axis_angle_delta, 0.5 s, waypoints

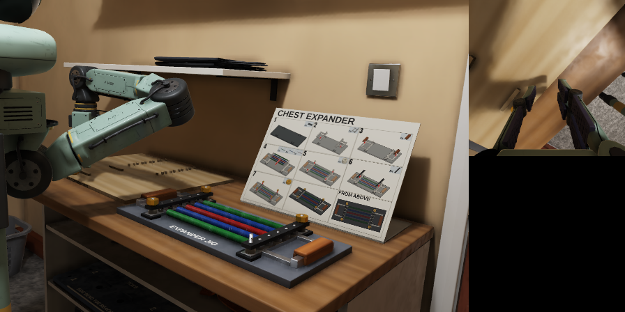R 494 217 80, -1 -1 -100, -79 -61 1, 39. Base. Camera -174 -944 354, 75 64 -19, 66 -75 5

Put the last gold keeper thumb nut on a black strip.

position: 1.5 9.5 -1.9; rotation: 0.02 -0.01 1.00 28.9
